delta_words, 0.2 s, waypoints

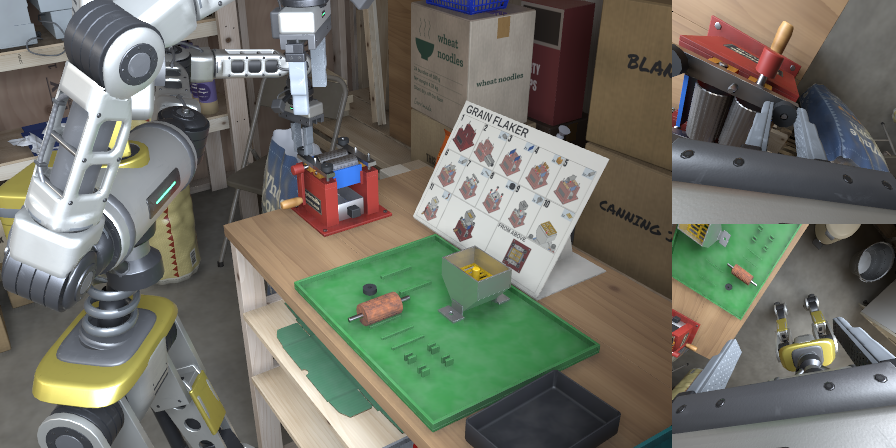R -50 310 968, 0 100 0, -18 0 -98, 110. L -111 655 1606, 0 100 0, -70 0 71, 26. Base. Camera 817, -2 48 88, 100 5 0

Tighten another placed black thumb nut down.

R right 0 L near 1 cw 6 close 26
